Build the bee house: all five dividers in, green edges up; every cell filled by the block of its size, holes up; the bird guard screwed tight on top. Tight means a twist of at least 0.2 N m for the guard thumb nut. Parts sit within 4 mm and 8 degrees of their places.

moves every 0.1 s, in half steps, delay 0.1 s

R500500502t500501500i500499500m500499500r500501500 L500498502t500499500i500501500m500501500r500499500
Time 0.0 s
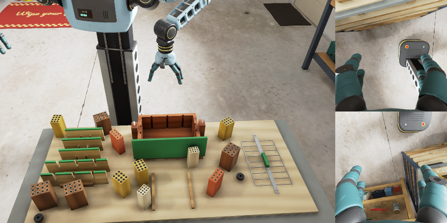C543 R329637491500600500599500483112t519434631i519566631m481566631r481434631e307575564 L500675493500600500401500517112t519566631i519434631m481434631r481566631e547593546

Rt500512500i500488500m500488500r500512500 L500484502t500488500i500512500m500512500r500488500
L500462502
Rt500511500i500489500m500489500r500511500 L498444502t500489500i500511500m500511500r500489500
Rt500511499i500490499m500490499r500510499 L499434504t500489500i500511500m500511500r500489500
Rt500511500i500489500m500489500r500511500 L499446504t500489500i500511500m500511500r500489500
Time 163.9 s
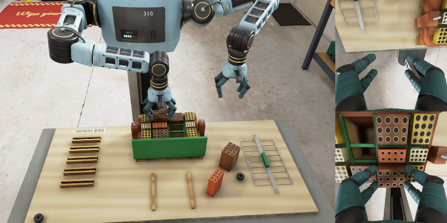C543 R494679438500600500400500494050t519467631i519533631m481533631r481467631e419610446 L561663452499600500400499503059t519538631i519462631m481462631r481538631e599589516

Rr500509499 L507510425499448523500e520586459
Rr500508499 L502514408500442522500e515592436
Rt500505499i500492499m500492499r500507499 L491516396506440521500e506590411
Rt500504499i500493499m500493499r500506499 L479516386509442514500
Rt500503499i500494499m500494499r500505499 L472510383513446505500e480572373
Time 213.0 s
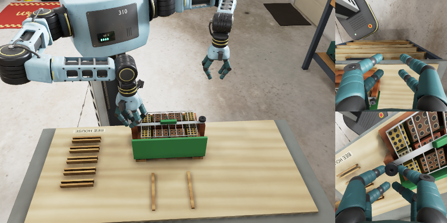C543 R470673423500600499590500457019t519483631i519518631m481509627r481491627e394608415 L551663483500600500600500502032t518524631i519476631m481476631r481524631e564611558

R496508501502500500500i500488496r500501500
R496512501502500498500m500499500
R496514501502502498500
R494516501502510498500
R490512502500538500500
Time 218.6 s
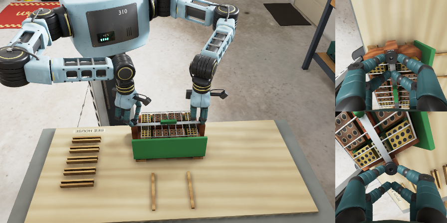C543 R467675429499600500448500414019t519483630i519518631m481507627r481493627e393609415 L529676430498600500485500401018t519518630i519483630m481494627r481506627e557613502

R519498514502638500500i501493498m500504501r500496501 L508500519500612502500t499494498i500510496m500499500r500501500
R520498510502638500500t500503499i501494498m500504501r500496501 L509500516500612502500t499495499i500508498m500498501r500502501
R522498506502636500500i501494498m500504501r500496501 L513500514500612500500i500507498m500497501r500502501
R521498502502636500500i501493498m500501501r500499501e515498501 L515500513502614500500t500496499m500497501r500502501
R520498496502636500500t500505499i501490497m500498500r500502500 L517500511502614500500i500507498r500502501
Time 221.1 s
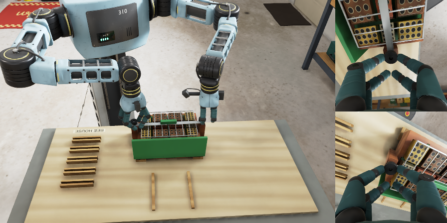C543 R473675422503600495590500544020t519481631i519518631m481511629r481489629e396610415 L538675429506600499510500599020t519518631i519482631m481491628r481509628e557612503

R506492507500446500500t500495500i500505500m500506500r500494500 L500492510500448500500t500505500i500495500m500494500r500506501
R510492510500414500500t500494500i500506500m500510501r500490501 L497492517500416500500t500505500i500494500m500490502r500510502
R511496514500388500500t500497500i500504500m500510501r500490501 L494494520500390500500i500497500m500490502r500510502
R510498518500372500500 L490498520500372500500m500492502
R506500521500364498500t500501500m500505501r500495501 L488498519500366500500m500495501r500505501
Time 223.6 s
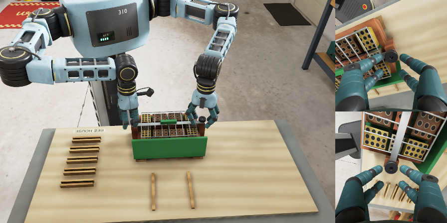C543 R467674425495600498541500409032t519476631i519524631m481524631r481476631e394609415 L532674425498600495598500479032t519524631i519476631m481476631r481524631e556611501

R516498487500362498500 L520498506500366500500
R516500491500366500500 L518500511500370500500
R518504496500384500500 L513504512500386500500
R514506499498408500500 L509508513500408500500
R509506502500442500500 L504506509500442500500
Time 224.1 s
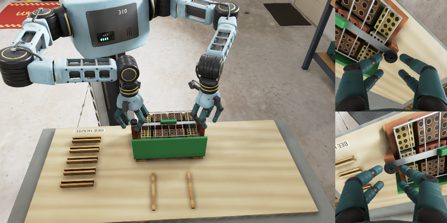C543 R470674422499600495597500475032t519476631i519524631m481524631r481476631e395609415 L536675426503600495579501562032t519524631i519476631m481476631r481524631e557612502

hold
hold
hold
hold
R496500503500504498500t500505500i500495500m500496500r500504500 L498498500502504498500t500496500i500505500m500505500r500496500
R496500503498508498500 L498498498502508498500
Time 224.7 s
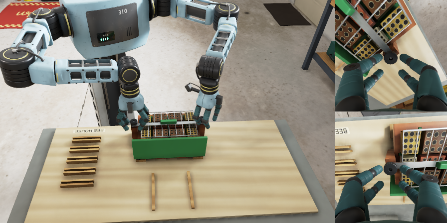C543 R471675422500600495600500501032t519476631i519524631m481524631r481476631e396610415 L537675427504600496560501580032t519524631i519476631m481476631r481524631e557612502

R495500503498512500500t500505500i500495500m500496500r500504500e500494500 L498498498500510498500t500496500r500496500e496494493
R494498501500514500500t500503500i500496500m500496500r500504500 L496498499500514500500t500496500i500504500m500504500r500496500
R494498501500526500500t500503499i500495498m500496499r500504499 L496498499500526500500t500494498i500510497m500510497r500491497
R492498502500542500500t500509496i500486494m500487495r500513495 L493500497500542500500t500486495i500521491m500521491r500479492
R487500505500576500500t500515494i500477490m500479491r500521491 L489500494498576500500t500481492i500529486m500527486r500473487
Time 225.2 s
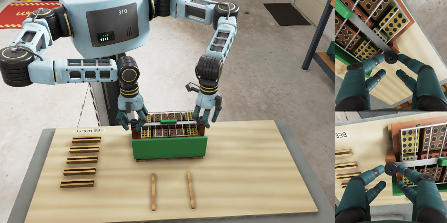C543 R471675422500600494600500493022t519481631i519519631m481519631r481481631e396609415 L537675426505600497566500575022t519519631i519481631m481481631r481519631e556611501

R483498508500606500500 L484498493498606500500t500484493i500525488m500518491r500482491
R480498512498628500500t500515494m500489495 L480498494498628500500t499485494i500523490m500510495r500490495
R481498516498634500500t500513496i500481493m500495498r500506498 L477498497498634500500t499487495i500520492m500507497r500493497
R486498519498636502500t500511496i500483494m500497499r500503499e500498500 L476498501498636500500t499489496i500518493m500505498r500495498
R488498521500636502500t500509497i500485495m500498500r500502500 L476498505498638500500t500490497i500516494m500504499r500496499
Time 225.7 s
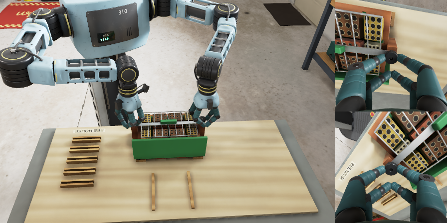C543 R468675424495600495566499425018t518483630i519518631m481506626r481494626e395610415 L534676425500600494600500507018t519517630i519483630m481494626r481506626e556612501

R492498522500638502500t500507498i500487496m500500501r500500501 L478498511498638500500i500515494m500503499r500497499e500496498
R497498523500638500500t500506498i500489496m500502501r500498501 L478498515498638500500t500491497i500514495m500502499r500498499
R501498524500638500500t500504499i500490497m500504501r500496501 L483498518498636502500t500492498i500513496m500501500r500499500
R505498524502636500500t500503499i500493498m500505502r500495502 L486498519498636502500t500493498i500511496m500500501r500501500
R508498521502636502500i500494498m500505502r500495502 L490498522498636502500i500511497m500499501
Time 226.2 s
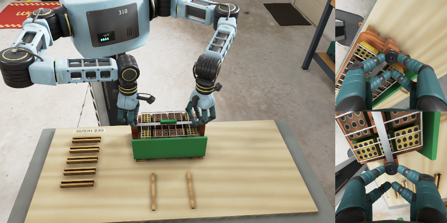C543 R467675428493600502470500405019t518483630i519518631m481508628r481492628e395610415 L530675427494600496558500418018t519517630i519483630m481493627r481507627e557612502

R512500518502636502500t500502499r500496501 L493498524498638502500t500494499i500510497m500499501r500502501
R515500515502636502500t500503499e504498499 L499498525500638502500t500495499i500509498m500498501r500502501
R518498511502636500500t500504499i500492498r500500499e500498502 L503498524500638502500t499496499i500508498m500497501r500503501
R520498506502638500500t500506499i500489497m500497499r500504499 L506500521502636502500i500506498m500496501r500504501
R519498502502638498500t500507498i500487496m500495498r500506498 L510500520502636502500t499497499i500505498m500495501r500505501
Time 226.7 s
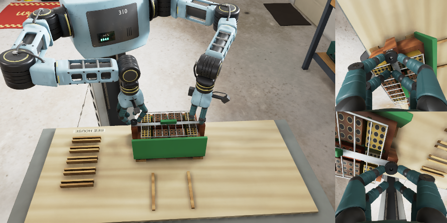C543 R470675431498600509403500476020t518482631i519518631m481513629r481487629e396611415 L529675431492600504460500408019t519518631i519482631m481491628r481509628e557613502

R518498498502638498500m500495498 L513500516502638502500t500498500i500504499r500504502
R517498494502636498500t500506498i500490497m500498499r500501500 L517498513502638502500r500502501
R516498491502636498500t500505498i500493497m500502500r500497501 L518498509500638500500t500495498i500509497m500502499r500498499
R514500487502636498500t500504499i500495499m500505502r500495502 L521500504500636500500t500495498r500497499
R511500483500638500500i500496499m500505502r500495502e502494500 L520500500500636500500
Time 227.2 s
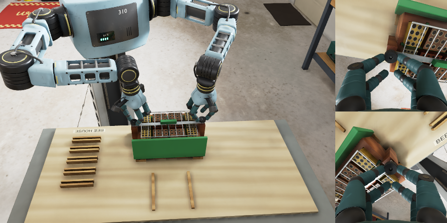C543 R474675430507599508422500563019t518482631i519517631m481509628r481492628e395612415 L532675434498599510403500477020t519518631i519481631m481487629r481514630e557613501

R507498482500638500500i500495498m500503501r500497501e504492499 L519498494500638500500m500502500r500498500
R502498481500638500500t500505499i500494498m500501500r500499500e504492499 L516498491500638500500t500494499i500510497m500503500r500497500e496490493
R498500482500636498500m500499500r500501500e502496500 L514498487500638500500m500502500
R492500483500636498500t500507498i500493498m500498499r500502499 L509498484500636500500t500495499m500501500r500499500
R489500484500634500500t500506498 L505500483500634500500t500496499i500507498m500498501r500502500
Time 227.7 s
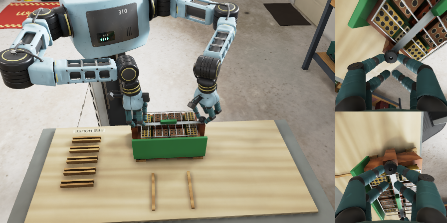C543 R476675426510599498524500597020t518481631i519517631m481513629r481487629e395611415 L537675433508599507438500578019t519517631i519482631m481491628r481509629e557611501

R487498488500616500500i499494498m500499500 L501500485500616500500t500497499i500506499m500496501r500504501
R489498494500594500500m500501500r500499500 L498500488500594500500i500505499r500505501
R491498498500558498500i499494498r500499500 L497498495500558500500t500498499i500504499m500496501
Ri499494498 Li500504499m500497501r500503501
R496500503500508500500i499493498m500499500r500501500 Li500503499m500497501
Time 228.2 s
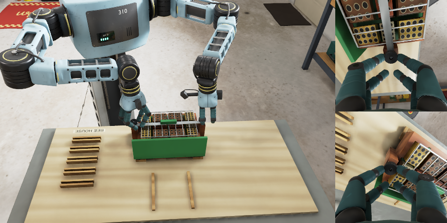C543 R473675423505599491586500550019t518481631i519517631m481512629r481488629e396611415 L538675429510599499513500599020t519518631i519482631m481487629r481513630e557611502

Rt501507497i499492497m500497499r500502499 Lt500497499i500505498m500500501r500500501
Rt501508497i499491497r500503499 Lt500496499i500507498m500502499r500498499
R498498502t500506499i499493498 Lt500497499i500506498
R499498504500496500500t500502500i500498499m500501500r500500501 L496498503500496500500t500499500i500502500m500500499r500500499
R501496504500488500500t499499500i500501500m500503501r500497501 L499496504500490500500t500501500i500498500m500497500r500503500
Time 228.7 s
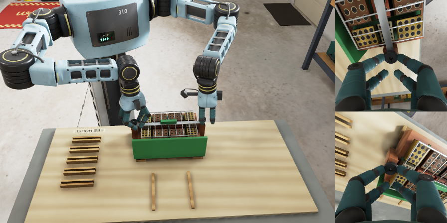C543 R473675423505599491588500547019t519482631i519517631m481511628r481490628e395611415 L538675429510599499516500599020t519518631i519482631m481487630r481514630e557611502

R503494505500470500500t500497500i500503500m500505501r500495501 L499494506500470500500t500504500i500496500m500495501r500505501
R506492507500446500500t500495500i500505500m500507501r500493501 L500492510500446500500t500505500i500495500m500493501r500507501
R508492511500414500500t500495500i500505500m500509501r500491501 L497492515500414500500t500505500i500495500m500492501r500508501
R511494514500388500500t500497500i500504500m500508502r500492502e498496498 L496496519500390500500i500497500
R509498516500372498500m500506502r500493501e498498498 L492498520500372498500i500499500m500495501
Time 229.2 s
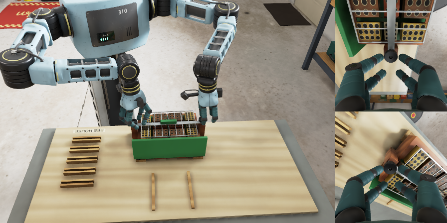C543 R474674424507599492576500565027t518477631i519521631m481516629r481485629e395611415 L538675430510599501495500600028t519522631i519477631m481482630r481518630e557611502

R506498519500364498500m500504501e498500498 L488498519500366498500r500502501
R500500522500362500500e498504498 L483498516500364498500
R497498523498362500500e500502500 L480498512500364500500r500501500e496502493
R492498522498362500500e502504502 L480498510500364500500e499498496
R488498521500364500500e502502500 L479498506500366500500
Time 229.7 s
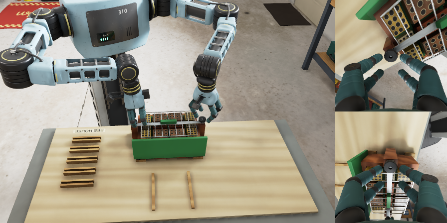C543 R476674428510599502480500598032t518475631i519524631m481523631r481477631e395611415 L535674434505599509411500545033t519524631i519476631m481476631r481523631e556612501

R485500517500364500500 L478498502500366500500
R481500516500362500500 L479498496500364500500
R480500510500362500500 L480500492500364500500
R477500507500362500500 L482500489500364500500
R478500502500362500500 L485500487500364500500
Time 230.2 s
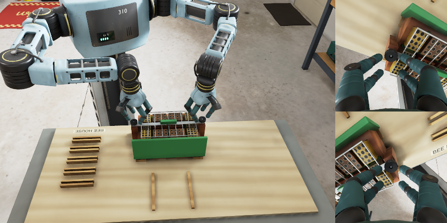C543 R473674432504599510406500533032t518475631i519524631m481524631r481476631e395611415 L531674434495599509415500448033t519524631i519476631m481476631r481524631e557612502

R477498499500362500500 L489498484500364500500
R478498494500362500500 L492498483500364500500
R480498490500364500500 L496498480500366500500
R483500487500364500500e506492499 L500498482500366500500
R487500484500364500500e506488501 L502498481500366500500e500492498
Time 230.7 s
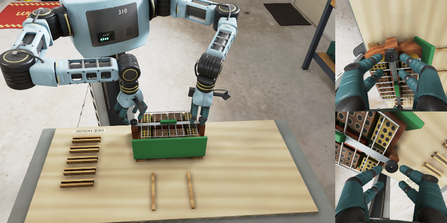C543 R468674431495599509417500444032t518475631i519524631m481524631r481476631e396612415 L529674430490599501490500400033t519524631i519476631m481476631r481524631e557613503

R490500482498362500500 L507498484500364498500
R496498480498362500500 L511500485500364498500
R500498480498362500500 L516498489500364500500
R504498481500362500500 L519498492500364500500
R507498482500362500500 L520498496500364500500
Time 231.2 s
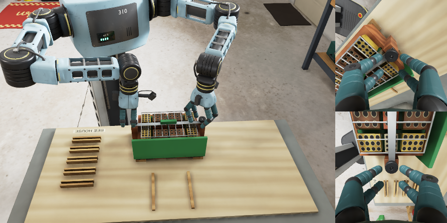C543 R466674426490599498516500401032t518475631i519524631m481524631r481476631e397610415 L531674425495599491585500447033t519524631i519476631m481476631r481524631e557612503

R511498485500364500500 L518500500500364500500
R514500489498364500500 L518500507500364500500
R517500492498366500500 L517500511500368498500e499494494
R516504497500382500500 L513502512500384498500e497494495
R513506502500406500500 L508506511500408498500e496496493
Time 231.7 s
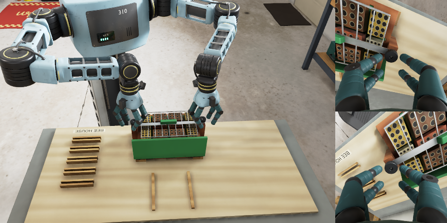C543 R469674423496599490593500462032t518475631i519524631m481524631r481476631e397609415 L535674425504600491589500545033t519524631i519476631m481476631r481524631e557611503

R507506503500444500500 L504506507500444500500
L501502506500474500500
R500500502500492500500
L498498502
hold
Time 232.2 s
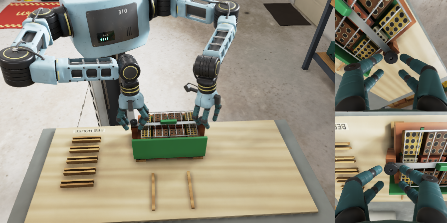C543 R471675422501599490600500505032t518475631i519524631m481524631r481476631e396609415 L537675427508599494563500578033t519524631i519476631m481476631r481524631e557610502

hold
R496500501500504500500t500506500i500495500m500496501r500504501 L498500500500504500500t500495500i500506500m500505500r500496500
R496500501500508500500 L498500500500508500500
R496500501500512500500t500506500i500495500m500495500r500504500 L496498501500510500500t500495500i500506500m500505500
R496500501500514500500t500502499i500498499m500498499 L496498501500514500500t500496500m500504500r500496501
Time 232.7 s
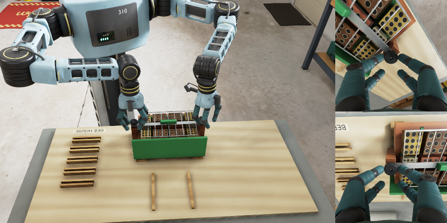C543 R471675422500599490600500502024t518480631i519520631m481521632r481479631e396609415 L537675427508599494565500576024t519520631i519480631m481480631r481521631e557611502

R496500501500526500500t500508497i500489496m500488496r500511496 L496498499500524500500t500494498i500509497m500508497r500492498
R492500502500542500500t500512495i500482493m500482493r500518493 L495500497500542500500t500488495i500519492m500518493r500483493
R487498505500576500500t500509497i500487496m500488496r500512496 L491498494500576500500t500485493i500524489m500521490r500479490
R483498506500606500500t501509497i500488496e506498501 L484498493500606500500t500489496i500519492m500512495r500488495
R482498510500628500500i500487496 L480498494498628500500i500518493m500504499r500496499
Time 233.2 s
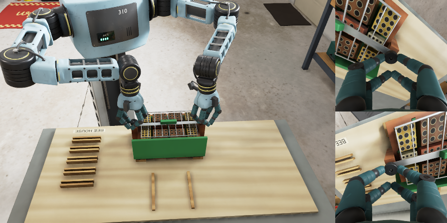C543 R470675423497599490595500470019t518482630i519518630m481507627r481493627e397610415 L536676426505600492586500551018t519517630i519483631m481495626r481507626e557611502

R482498514500634500500 L477498499498636500500t499491497i500516494m500502500r500498500
R483498518500636500500t500509497i500486495m500498499r500502499 L478498502500638500500t499492498i500514495m500501500r500499500
R488498521500636500500 L477498507500636500500t499493498i500512496m500499500r500501500
R490498522500638500500 L480498510500636500500t500494499i500511497m500498501r500502501
R495498524500638500500e502504500 L480498514500638500500i500509497m500497501r500503501
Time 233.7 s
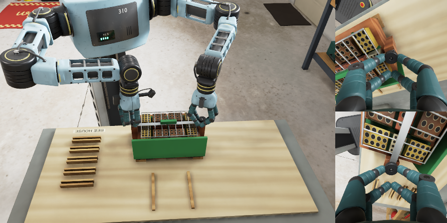C543 R467675426490599497526500403019t519483630i519518631m481507627r481493627e397611415 L531676425495599491589500454019t519518631i519483631m481493627r481508627e557612503

R499498525500636500500t500507498i500488496m500499500r500501500 L483498518500638500500t500495499i500508498m500496502r500504502e497504495
R505498524500636500500m500500501r500500501 L486498519500638500500t500497499i500507498m500496502r500505502e497500495
R508498521500636500500t500506498m500501500 L490498522500636502500i500505499m500495502r500505502
R510500520500636500500i500489496m500501500r500499500 L495498524500638500500t500498499m500496501r500504501
R513498516500636500500t500505499i500490497m500502501r500498501 L499498523500638500500i500504499m500496501r500504501
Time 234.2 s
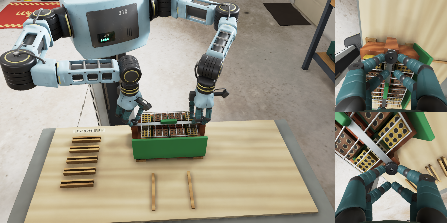C543 R467675430492599506438500421019t519483630i519519631m481507627r481492628e397612415 L529676429490599498517500401020t519518631i519482631m481489629r481513629e557612503

R517498513500636498500t500504499i500491497m500503501r500497501 L502500522500638500500m500498500r500502500
R518498509500636498500 L508498521500638500500t500496499i500508497m500502499r500498499
R519500504500636498500i500492498e498500500 L512498518500636500500t500494498i500511496m500506498r500494498
R520500498502636498500r500498501e498498500 L515498515500636500500t500493498i500513496m500507498r500493498
R519498494502638498500r500499500e498498500 L517500511500636500500i500513495
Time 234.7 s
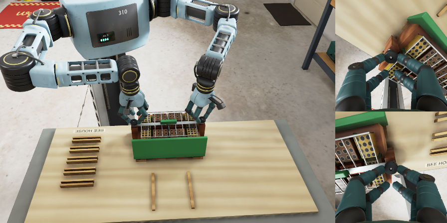C543 R472675432502600510402500522019t519482631i519518631m481510628r481490629e395613415 L531675433494599509418500443019t519518631i519482631m481489629r481513629e557613502

R516500491502638498500e500496500 L518500509500638500500i500512496
R514498487500638500500e500498500 L519498502500638500500t499495499i500510497m500499501r500501501
R509498484500636500500i501493498e500500500 L520498498500638500500t499497499i500508497m500496501r500504501
R507498482500636500500i501493497e500502500 L519498494500638500500t499498500i500506498m500495502r500505502
R500500482500636500500t500506498i501492497m500499500r500501500e502496500 L516498491500638500500i500505498m500495501r500505501
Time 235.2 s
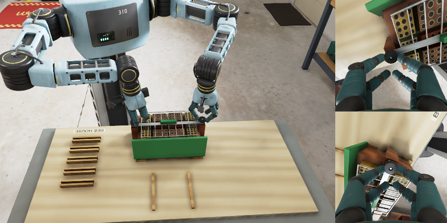C543 R475675429510599504459500591019t518482631i519517631m481511628r481489629e395612415 L535676434503599510405500531019t519517631i519482631m481491629r481510629e556612501

R496500482500638500500i501492497 L514498487500638500500t500498500m500496501r500504501
R492498483500638500500t500507498i501492497m500498499r500502499 L509500484500638500500i500504499r500503501
R489498486500634500500i501492497 L505500483500634500500i500505499
R487498488500616500500i501492497 L499500486500616500500t500497499i500506499r500499500
R487498495500592500500 L498498488500592500500m500501500
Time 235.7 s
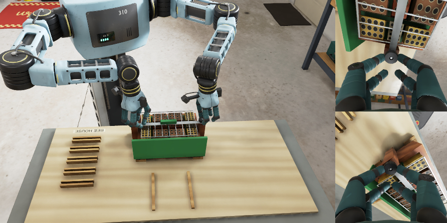C543 R475676424508599493564500577019t518482631i519517630m481509628r481490628e395612415 L538676430510599502487500599020t518518631i519482631m481486630r481516630e557612502

R490498500500558500500 L497498495500556500500i500506498r500499500
L498498498500528500500
Li500505498m500499500r500501500
hold
R499498504 Li500504499
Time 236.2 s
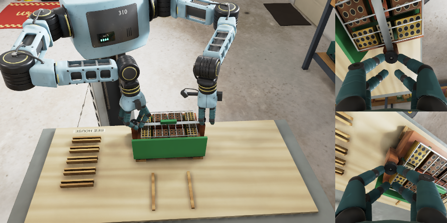C543 R473676423506599491586500551019t518482631i519517630m481509627r481491628e395612415 L538676428510599498521499598020t518518631i519482631m481486630r481515630e557612502

Li500505499
Lt500496499i500507498m500502500r500498500
R499498504500496500500t500503499i500496499 L496498503500498500500t500498500i500504499m500501500r500499500
R499498504500494500500t499500500i500500499 L497498505500494500500t500501500i500500499m500499500r500501500e499494496
R501494506500480500500t500498500i500502500m500502500r500498500 L499496506500480500500t500502500i500498500m500497500r500503500
R504492507500460500500t500496500i500504500m500505500r500495500 L500492508500460498500t500504500i500496500m500495500r500505500
R506492509500430500500t501495500i500506501m500509502r500491502 L500490512500430498500t500505500i500494500m500493501r500507501
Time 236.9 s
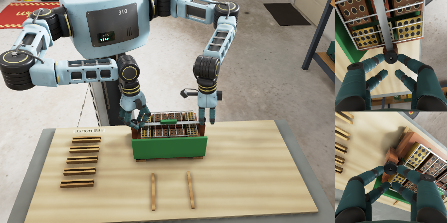C543 R474675423506599491582500557023t518480631i519519630m481509627r481490628e395612415 L538675429510600499514499599023t518520631i519480631m481485630r481516630e557611502

R509494513500400500500t501495500i500504501m500511503r500490503 L497492517500400498500m500493501
R509498516500378500500t501498500m500510503r500491503 L494496520500378500500i500498500m500494501r500505501
R506498519500368500500i500502500m500507502r500493502 L490500520500368500500
R502498522500364500500t500501500i500501500e500500500 L486500519500364500500
R499498523500364498500m500503501e500498500 L483500516500364498500
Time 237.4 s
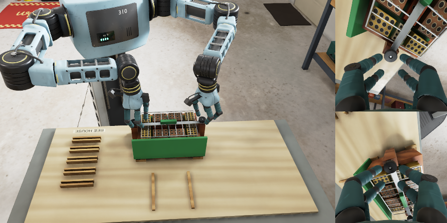C543 R476674426510599498516500599032t519475631i519523631m481522631r481478631e395612415 L537674433508599507439499579032t518524631i519476631m481477631r481523631e556611501

R494500522500364498500e500500500 L480498512500364498500m500499500
R488500521500364500500r500499500e502500500 L479498508500364500500
R485498517500364500500 L478498504500362500500e500502500
R483498516500364500500 L478498500500362500500
R480498512500364500500 L479498496500362500500
